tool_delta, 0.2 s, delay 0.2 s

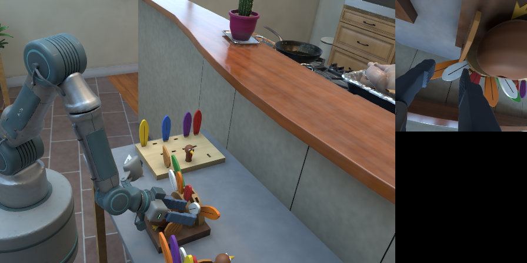R 20 779 840, 76 47 45, -51 0 86, 54. Base. Camera 912, 4 52 86, 100 -9 0

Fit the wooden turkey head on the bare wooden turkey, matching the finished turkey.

R405518458482504487500 B500500500
